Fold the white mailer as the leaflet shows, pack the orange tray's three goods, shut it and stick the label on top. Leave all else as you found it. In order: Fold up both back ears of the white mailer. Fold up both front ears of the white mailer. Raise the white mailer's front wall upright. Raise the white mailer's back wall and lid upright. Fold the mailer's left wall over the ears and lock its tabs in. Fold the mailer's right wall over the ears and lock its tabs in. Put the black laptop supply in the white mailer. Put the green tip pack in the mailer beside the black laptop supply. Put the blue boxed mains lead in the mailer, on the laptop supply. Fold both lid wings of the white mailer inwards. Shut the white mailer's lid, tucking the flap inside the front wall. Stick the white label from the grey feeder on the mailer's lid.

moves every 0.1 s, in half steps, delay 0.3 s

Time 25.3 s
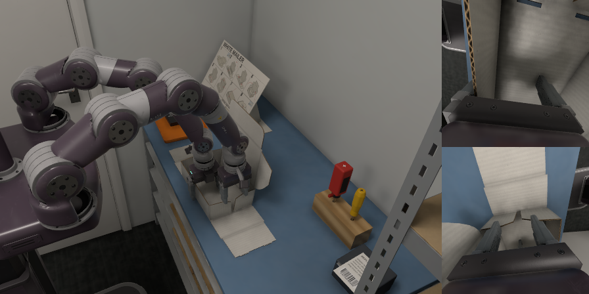C539 R513720459503600501412503453063e478608434 L490738481504600498589497546094e450624480

R485532511495500511500
R490532508
R495534505
R498534501497500505497
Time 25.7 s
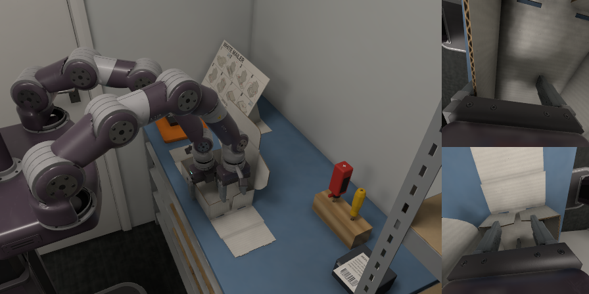C539 R511721461500600500412500453062e478609435 L490738481504600498589497546094e450624480

hold
hold
R501528496499500504504
hold
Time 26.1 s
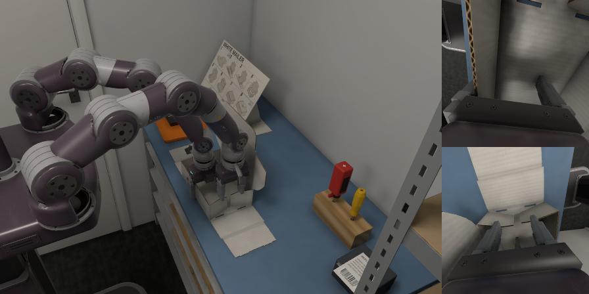C539 R510721462498600499412498453057e477611437 L491738481505600498589497546092e450625480

hold
hold
L498516500
L498494500
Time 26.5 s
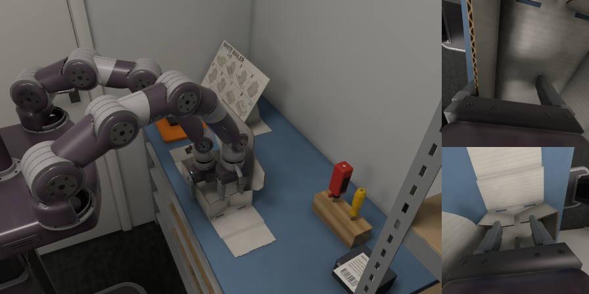C539 R510721462498600499412498453058e478611437 L491738481504600498589497546092e450625480

L500448502
L501400502495500505500
L496380509498490501500
L491388522498478501500
